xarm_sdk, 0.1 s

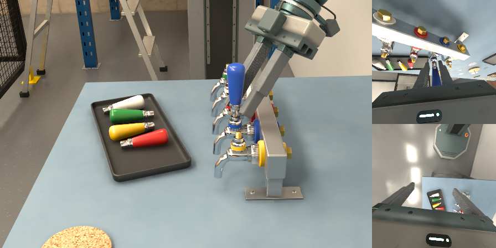R 478 -211 360, 0 0 -100, 0 100 0, 128. L 847 73 110, 40 -49 -78, 78 63 0, 30. Camera 1564 73 471, -87 -11 -48, -11 99 -4
right.set_servo_cartesian([478.1, -211.3, 360.2, 179.9, -0.1, 180.0])
right.set_gripper_position(850)
left.set_servo_cartesian([847.3, 72.9, 109.8, 179.7, 39.1, 128.9])
left.set_gripper_position(198)

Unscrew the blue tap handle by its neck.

right.set_servo_cartesian([478.2, -211.3, 360.2, 180.0, -0.1, 180.0])
left.set_servo_cartesian([850.2, 74.9, 111.3, 179.4, 40.0, 109.7])
